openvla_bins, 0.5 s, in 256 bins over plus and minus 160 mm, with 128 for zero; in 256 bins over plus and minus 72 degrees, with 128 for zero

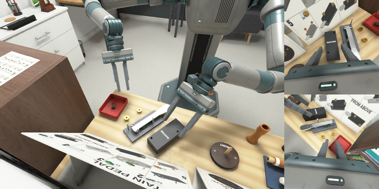R -84 -29 684, 15 97 18, -98 17 -12, 29. L 124 123 598, -49 81 32, -59 -58 56, 80. Base. Camera 590, -3 -68 -73

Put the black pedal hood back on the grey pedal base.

128 128 128 128 128 128 57 117 146 136 127 128 128 159 128 128 128
